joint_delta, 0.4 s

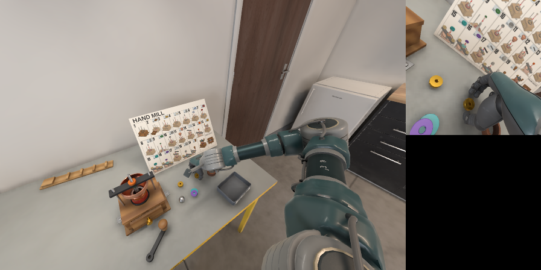R joints 95 73 -122 122 -143 49 -106, 481 -257 25, 1 0 -100, 100 -1 1, 38, tips 15 20 124, 24 73 125, 7 73 125, -10 40 66, -21 39 59. Torso joints 611. Base. Camera 124 -53 586, 66 -44 -61, -56 -83 0

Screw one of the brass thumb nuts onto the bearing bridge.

R482494499492478491516499t500501500i500499500m499499500r500500500l500500500 B500500500
